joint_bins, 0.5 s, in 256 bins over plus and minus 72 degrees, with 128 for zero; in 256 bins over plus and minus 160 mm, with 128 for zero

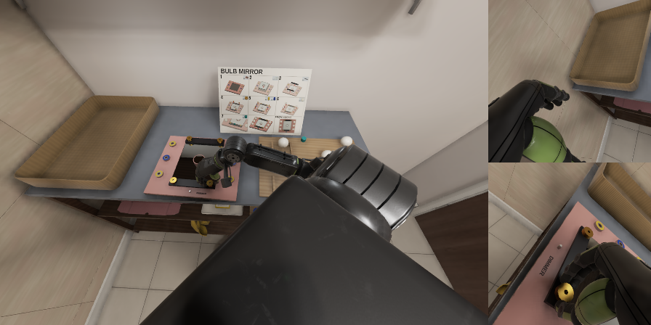R joints 5 39 -22 122 44 -68 -7, 387 -164 44, 2 1 -100, 72 69 2, 21, tips 15 28 125, 24 64 125, 6 63 126, -10 40 66, -21 39 59. L joints 114 62 -73 111 86 -97 48, 442 274 450, 0 0 -100, -100 0 0, 96, tips 15 12 123, 21 -106 124, 4 -106 125, -13 -107 122, -28 -104 102. Torso joints 461. Base. Head -44 55. Camera 74 -49 619, 41 -40 -82, -69 -72 0

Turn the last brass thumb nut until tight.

124 123 130 132 111 125 145 7 130 136 124 127 123 126 127 123 126 128 128 125 129 128 126 128 128 128 128 128 128 128 255 128 128 128 128 128 128 128 128 128 128 128 128 128 128 128 128 128 128 128 128 128
